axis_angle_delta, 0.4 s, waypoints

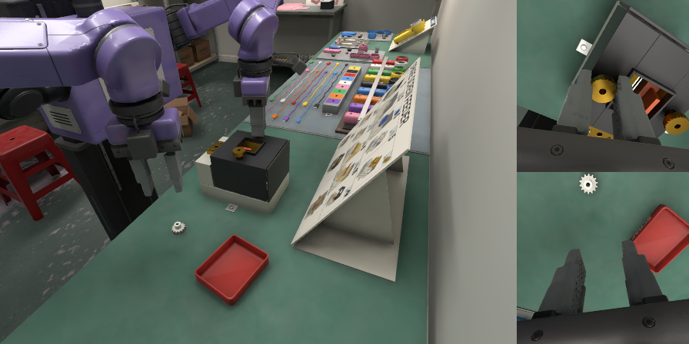R 413 -252 950, 0 -1 -100, 84 55 0, 38. L 466 8 935, 0 0 -100, 33 -94 0, 24. Base. Camera 729 -513 1244, -37 71 -60, 90 43 -5

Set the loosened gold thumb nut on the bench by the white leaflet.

right position: 0.0 0.0 0.0
left position: -0.1 -0.1 -0.1; rotation: 0.00 0.00 1.00 66.2; gripper: 0.0
base: 0.0 0.0 0.0
